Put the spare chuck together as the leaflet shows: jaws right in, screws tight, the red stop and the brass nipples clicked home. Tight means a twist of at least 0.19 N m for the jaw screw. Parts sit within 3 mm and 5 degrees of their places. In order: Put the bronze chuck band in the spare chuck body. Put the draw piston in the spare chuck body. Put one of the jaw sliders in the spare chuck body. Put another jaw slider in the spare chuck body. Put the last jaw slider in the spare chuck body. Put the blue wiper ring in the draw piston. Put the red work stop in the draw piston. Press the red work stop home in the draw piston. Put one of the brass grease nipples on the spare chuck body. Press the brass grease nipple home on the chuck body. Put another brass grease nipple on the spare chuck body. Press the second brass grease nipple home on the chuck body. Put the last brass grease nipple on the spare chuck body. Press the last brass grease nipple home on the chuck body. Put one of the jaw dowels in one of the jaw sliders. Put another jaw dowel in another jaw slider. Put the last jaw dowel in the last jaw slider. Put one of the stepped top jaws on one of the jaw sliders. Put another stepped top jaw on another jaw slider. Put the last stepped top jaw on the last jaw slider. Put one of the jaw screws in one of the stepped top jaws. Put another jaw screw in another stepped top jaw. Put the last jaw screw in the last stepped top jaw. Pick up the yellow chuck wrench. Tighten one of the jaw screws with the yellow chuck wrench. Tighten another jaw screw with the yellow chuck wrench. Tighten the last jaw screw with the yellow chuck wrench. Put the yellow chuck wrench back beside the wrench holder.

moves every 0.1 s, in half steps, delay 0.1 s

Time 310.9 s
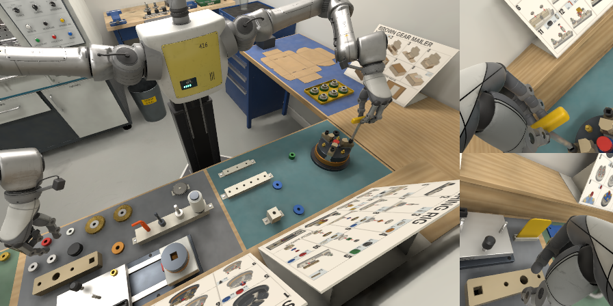C549 R366642299501600500471500404010t516533635i517571636m507547581r489543571e324553385 L611629395501600498479503598009t517462634i526437635m507436635r489453560e599565509

Lt505452471
Lt505452471
Lt505452471
Lt505452471
L499502503499498498500t505452471
L499508503t505452471
L499514503t505452471
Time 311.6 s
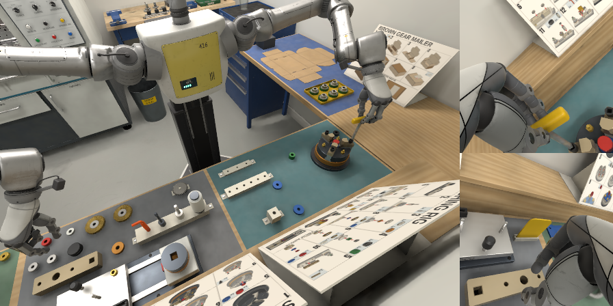C549 R366642299501600500471500404010t516533635i517571636m507547581r489543571e324553385 L612629395502600498478503597009t517462634i526437635m507436635r489453560e599566509

L501516502t505452471
Lt505452471
Lt505453471
L499498503t505453471
